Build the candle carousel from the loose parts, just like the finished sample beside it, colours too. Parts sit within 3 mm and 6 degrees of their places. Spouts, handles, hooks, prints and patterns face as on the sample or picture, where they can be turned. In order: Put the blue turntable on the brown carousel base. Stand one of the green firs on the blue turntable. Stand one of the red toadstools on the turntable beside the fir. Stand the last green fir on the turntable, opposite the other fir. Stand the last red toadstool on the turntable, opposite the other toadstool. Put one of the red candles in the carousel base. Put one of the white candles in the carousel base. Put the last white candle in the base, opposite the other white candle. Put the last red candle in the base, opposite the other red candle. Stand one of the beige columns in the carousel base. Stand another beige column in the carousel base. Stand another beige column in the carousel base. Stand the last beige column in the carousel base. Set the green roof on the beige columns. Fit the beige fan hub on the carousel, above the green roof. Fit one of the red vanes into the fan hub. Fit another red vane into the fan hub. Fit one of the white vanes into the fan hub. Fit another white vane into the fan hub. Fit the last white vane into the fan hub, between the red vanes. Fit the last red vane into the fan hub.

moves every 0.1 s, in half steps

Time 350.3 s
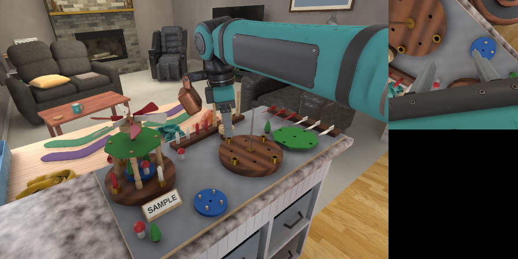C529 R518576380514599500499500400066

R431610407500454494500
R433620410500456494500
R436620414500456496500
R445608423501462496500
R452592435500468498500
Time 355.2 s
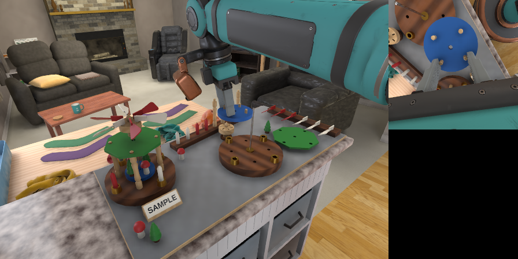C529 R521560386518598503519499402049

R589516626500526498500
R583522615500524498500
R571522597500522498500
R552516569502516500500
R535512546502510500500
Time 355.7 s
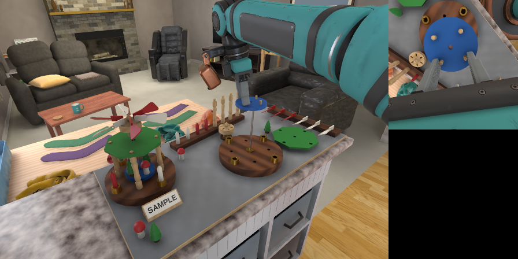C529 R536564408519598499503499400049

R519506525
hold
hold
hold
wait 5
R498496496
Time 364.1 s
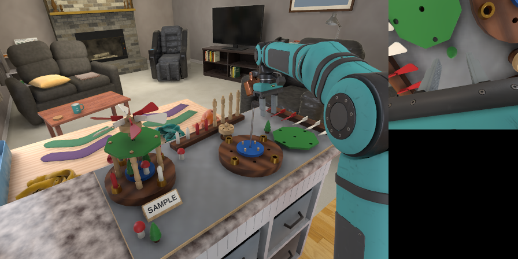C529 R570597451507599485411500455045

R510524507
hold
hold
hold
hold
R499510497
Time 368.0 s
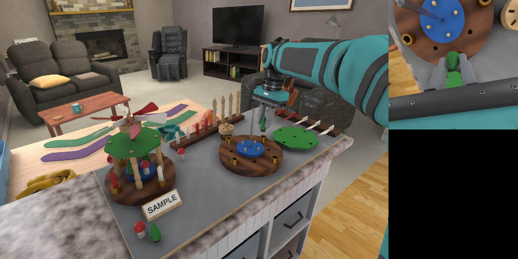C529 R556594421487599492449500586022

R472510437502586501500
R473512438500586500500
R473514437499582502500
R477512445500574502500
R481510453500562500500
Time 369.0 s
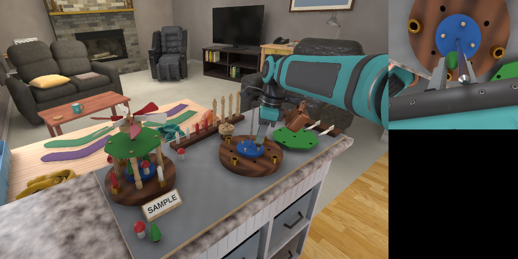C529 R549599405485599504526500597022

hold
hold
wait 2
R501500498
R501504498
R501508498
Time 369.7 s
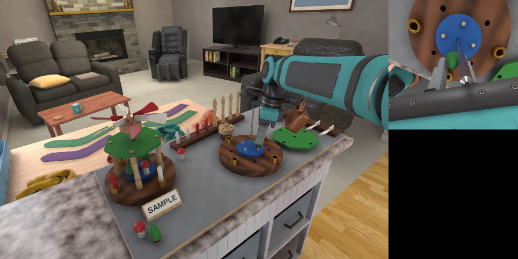C529 R549599405485599504526500596022

R501512498
R501512498
R501512498
R499512498
R499514498
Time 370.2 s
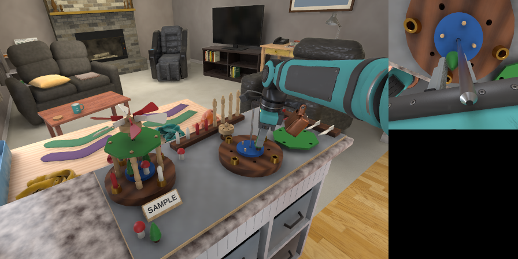C529 R549602405485599504526500596022

R499512498
hold
hold
hold
R499500498500502500512
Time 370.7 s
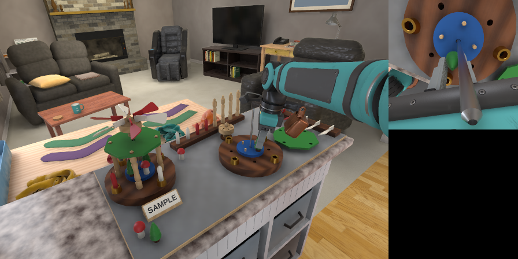C529 R549603405485599505526500596024

hold
hold
hold
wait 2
R501480496
R501462496
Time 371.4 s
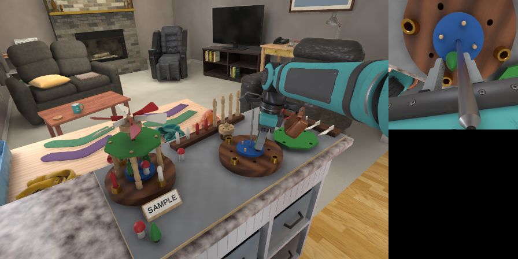C529 R549604405485599505527500596034

R501436496
R499416498
R499388498
R499366498500498500503
R493356498500500500500
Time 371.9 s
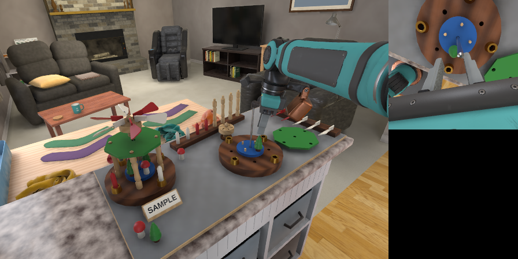C529 R549589405485599505527500596036

R485360498
R463380500500502500500
R438404503500504500504
R407434508500506500500
R380460510500508500500
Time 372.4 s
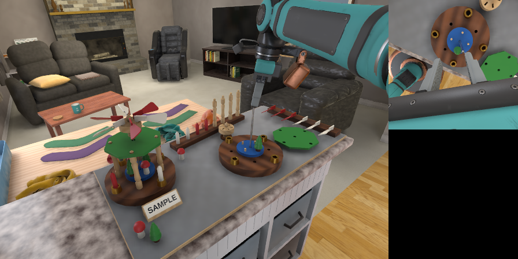C529 R541564406485599505529499596041

R362482512500510500500
R353496513501512502504
R354510512501512502500
R362530510501510502500
R376554510501508502500
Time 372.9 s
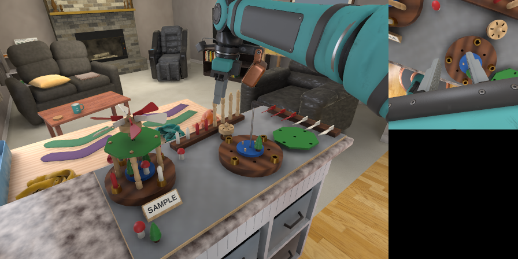C529 R513563409486599506536499593045

R390578508501508502500
R404602508
R414620507501506502500
R420630506501506502500
R424632505498506501500
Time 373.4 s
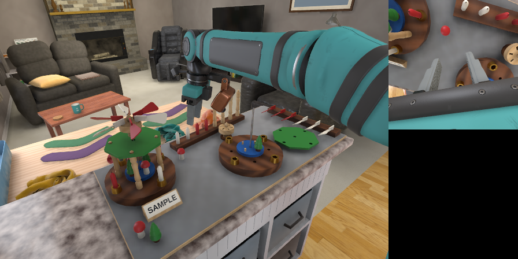C529 R494583411486599507540499592045

R434618505
R444598503500504500500
R461570502
R473546499
R486524498501502502500
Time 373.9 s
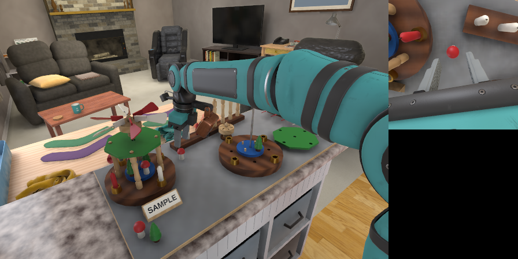C529 R483602412487599507543500591045

hold
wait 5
R502498499
hold
hold
R502508499
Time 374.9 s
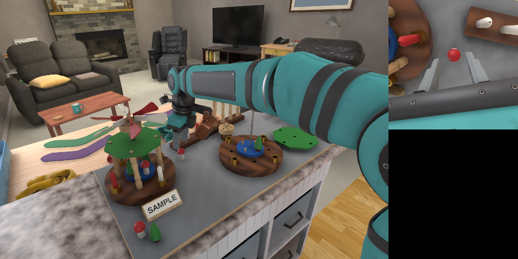C529 R482604412486599507543500590045

R504518498
R504538500
R504550498
R502550499
R501538497
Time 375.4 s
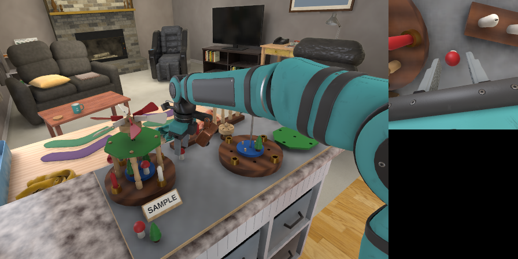C529 R483611413486599507543500590045

R501522497
hold
hold
R501500497500498500473
hold
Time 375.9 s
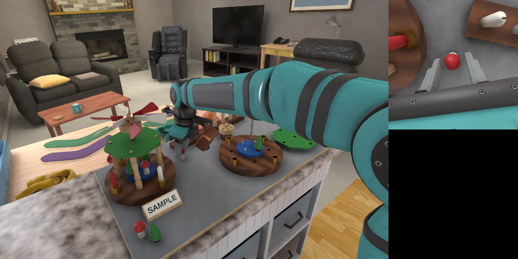C529 R483614413486599507543500590031

hold
hold
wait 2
R499494498
R499488498
R500480500
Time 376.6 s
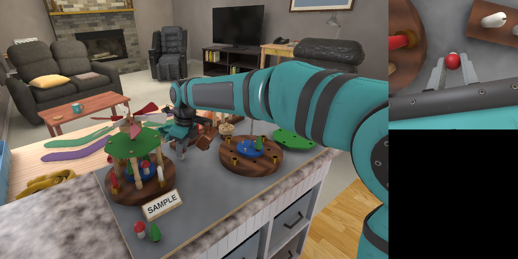C529 R483614413486599507542500591026

R504468498500498500500
R522432499500486500500
R542396500500472500500
R557366501500462500500
R564354503500456500500
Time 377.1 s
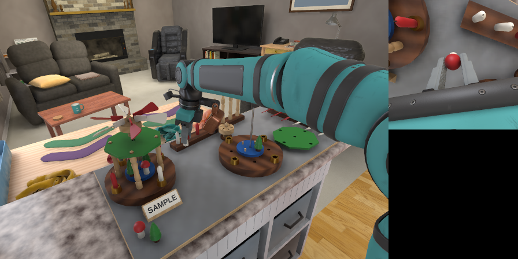C529 R489597413485599504529500596026

R566350501500454500500
R566350501500454500500
R571354500500454500500
R577364502500454500500
R590386504500452500500
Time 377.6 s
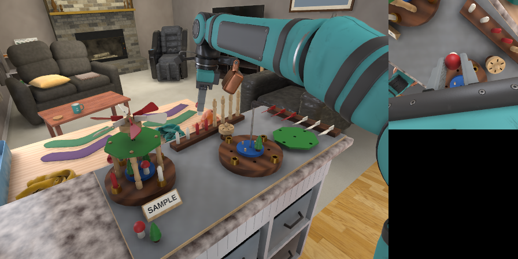C529 R503569414484599500497500600026

R604410503500452500500
R624440505500454498500
R640464506500454498500
R651484507500454498500
R653500507500454500500
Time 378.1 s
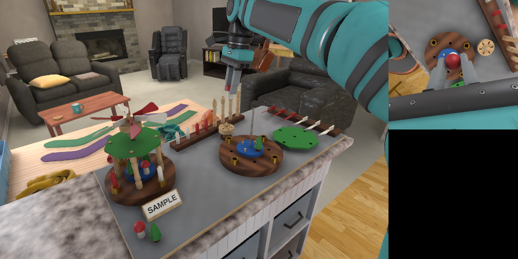C529 R529559416485599494465500594026

R639522506500454500500
R617546504501454498500
R585578503501454498500
R555608501501454498500
R532632499501454498500
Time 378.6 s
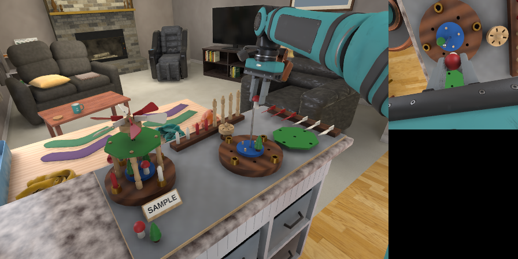C529 R548572417487599490438500578026

R515644496501454498500
R507634495501458498500
R501616496500466500500
R500584497501476501500
R500556497501484502500
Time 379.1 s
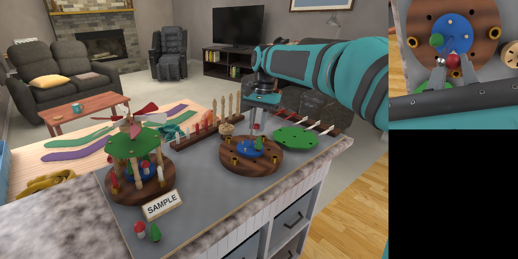C529 R549596417490599487420500560026

R500530497502490499500
hold
R500502497
R500498497500500500500
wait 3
R500498497
R498502497
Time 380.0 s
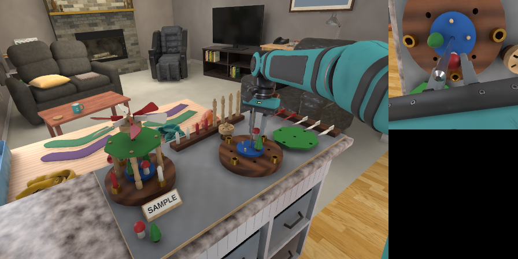C529 R549599417491599487418500558026

R498506497
R498510497
R499510496
R500510497
R500510497
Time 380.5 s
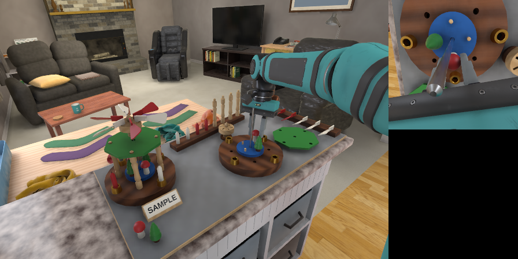C529 R549601417491599487418500558026

R500510497
R500510497
R500510497
R500508497
hold
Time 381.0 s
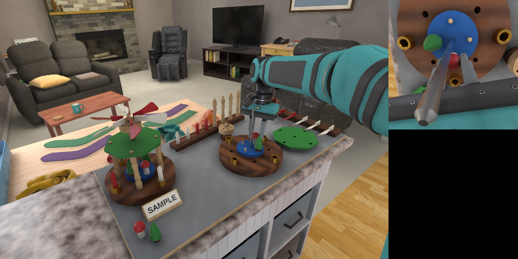C529 R549604417491599487418500558026

hold
hold
hold
R499498498500500500513
hold
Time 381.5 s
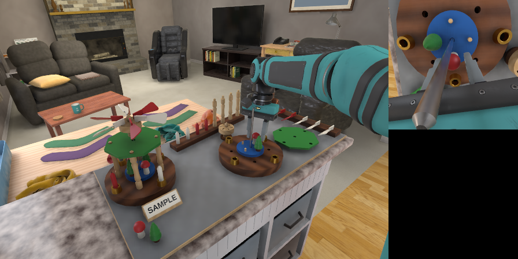C529 R549604417491599487418500558039

hold
hold
hold
hold
hold
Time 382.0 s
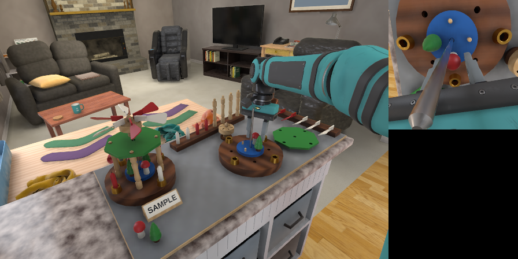C529 R549604417491599487418500558039

hold
hold
hold
R499486496
R499472496
R500452497
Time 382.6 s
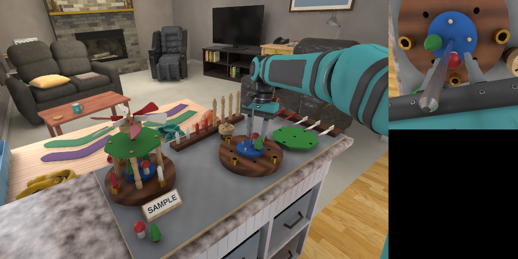C529 R549603417491599487418500558039

R500434497
R500402497
R499370496
R495354489500496500500
R486356480500492500500
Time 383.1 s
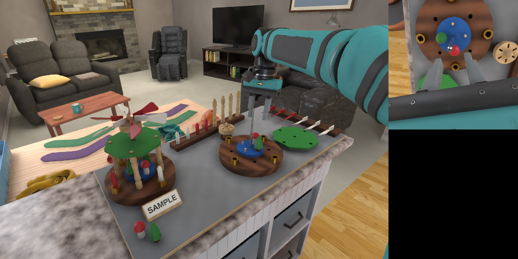C529 R549581416491599487418500557039

R469378463500482500500
R450406442500472500500
R427438418500458500500
R410464397500448500503
R398484384500442500500
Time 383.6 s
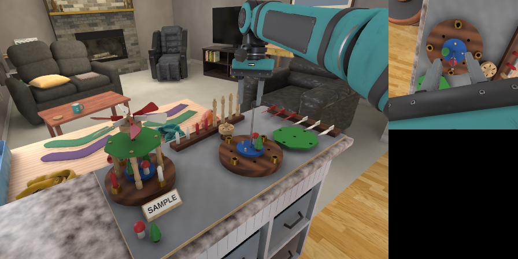C529 R537566403495599486407500536042

R393492378500438500500
R391496376499436503500
R389498377499436502500
R390498375498436502500
R388500377500436500500
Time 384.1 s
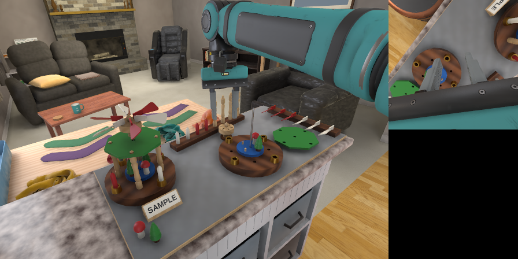C529 R515565379502599484400501493042

R389498375500436502500
R390500376500436502500
R389498377500436502500
R389498377499436502500
R388498377499436502500
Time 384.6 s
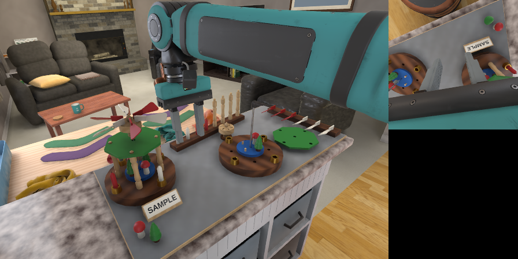C529 R493565355508599487413501451042

R391502379499436502500
R397510386499440502500
R407526397499446502500
R425554419499458501500
R445584439499470501500
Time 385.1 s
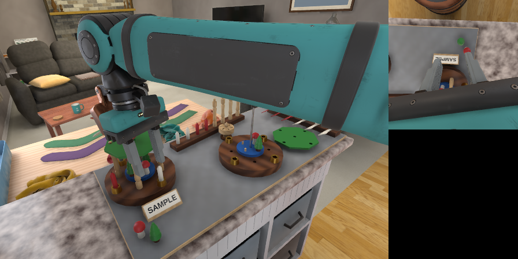C529 R474570335513599491437501422042

R466616463498482501500
R483636481
R494634492498496501500
R499616496
R502586499
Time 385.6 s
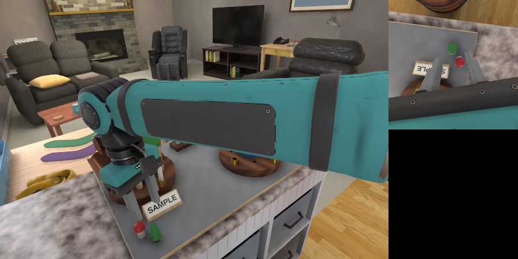C529 R470595332513599491442500418042

R502558499
R502532499
hold
hold
hold
hold
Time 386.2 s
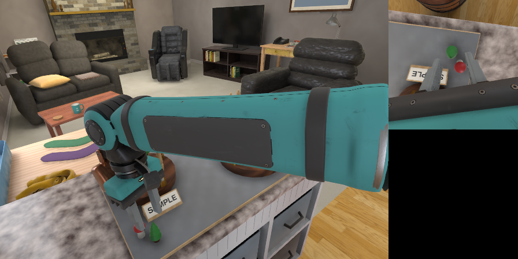C529 R470601332513599491442500418042

R504510502
R506524505
R506546505
R505562504
R506562501
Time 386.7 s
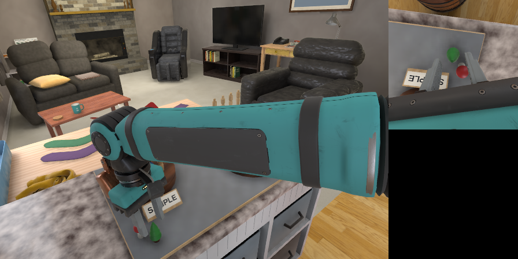C529 R471608332513599491442500418042

R503552500
R503532500
hold
hold
R502500499500500500474
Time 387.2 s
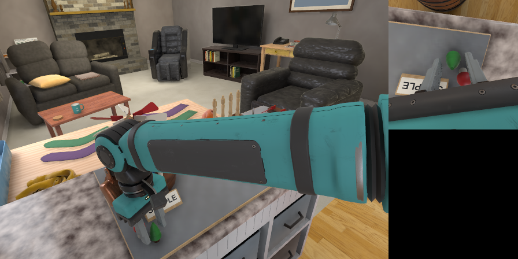C529 R471614333513599491442500418040

R502498499
hold
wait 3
R502494499
R502488499
R502480499
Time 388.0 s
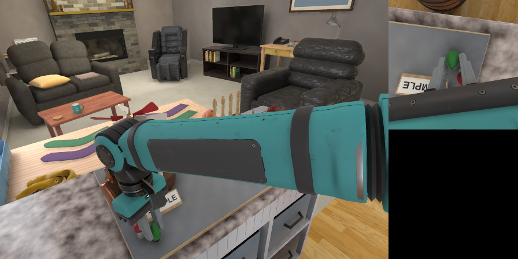C529 R471613333513599491442500418022

R502468499
R502428499
R502384499
R502350499
R504336499
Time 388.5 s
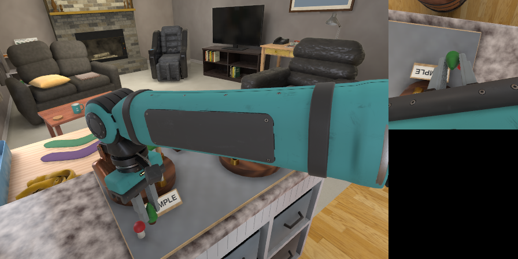C529 R471598333513599491442500418022

R510342507
R519354521
R538384544500498500500
R557414567500496500500
R577448592500494500500
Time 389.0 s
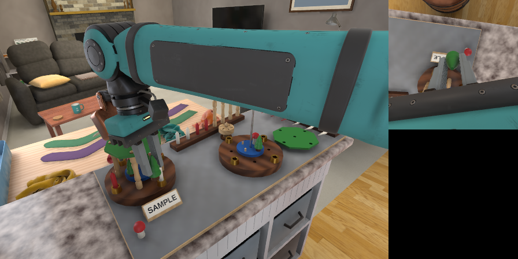C529 R477570340512599491443500418022

R592472611500494500500
R602488624502492499500
R609496629502492499500
R610498631501492497500
R609500632501492497500
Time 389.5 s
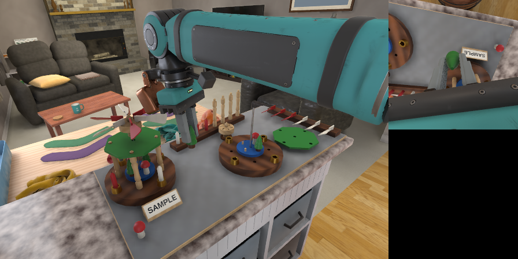C529 R497568364512599491447499415022

R607506633501492497500
R607514632502492499500
R603530625502492499500
R599548621502492499500
R594570612502492499500
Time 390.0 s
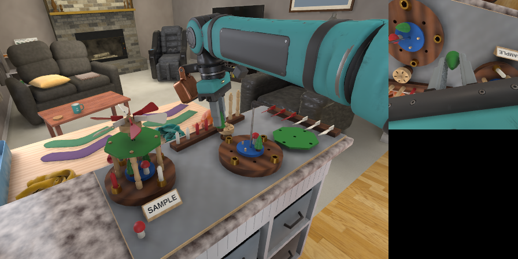C529 R515572387513599491451499413022

R591586609502492499500
R587598605502492499500
R584600602502492499500
R574594590
R563578576502496499500
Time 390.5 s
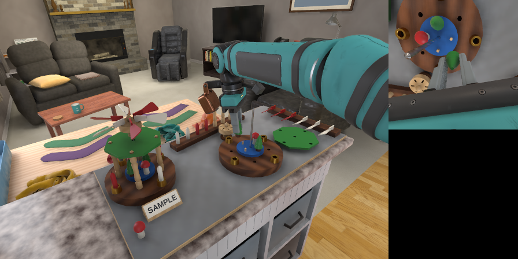C529 R533592410513599492456499410022

R545558554502496499500
R531538536
R516520519
R508508507
hold
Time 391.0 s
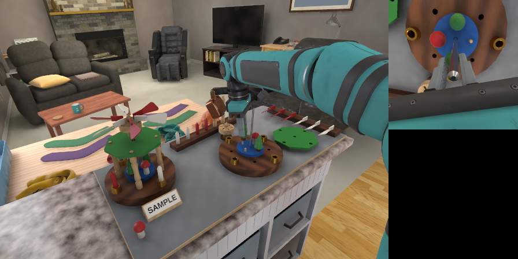C529 R538598416514599493457500410022

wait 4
R499500498
R498504496
R498508496
R500510496
R501510497
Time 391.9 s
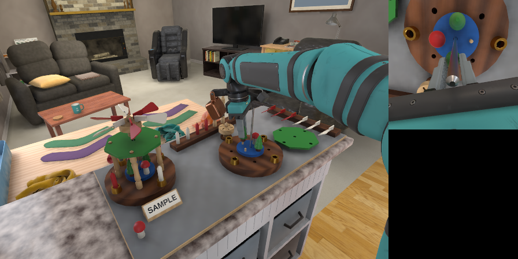C529 R538600416514599493457500410022

R501510497
R499510498
R499510498
R499510498
R501510497
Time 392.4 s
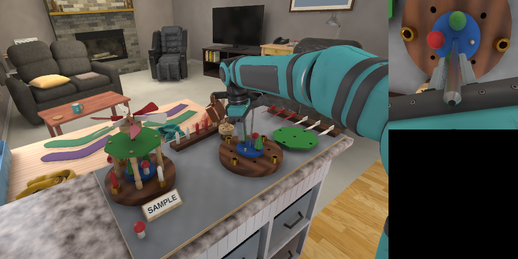C529 R538602417514599493457500410022

R501508497
hold
hold
hold
R500500496500500500512
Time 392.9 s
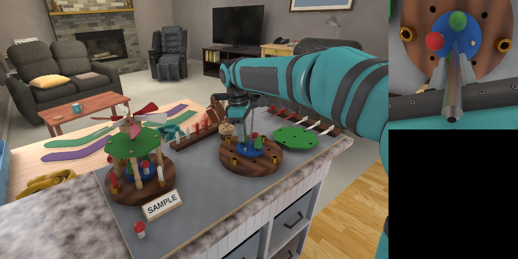C529 R538603417514599493457500410022

hold
hold
hold
hold
R499498498
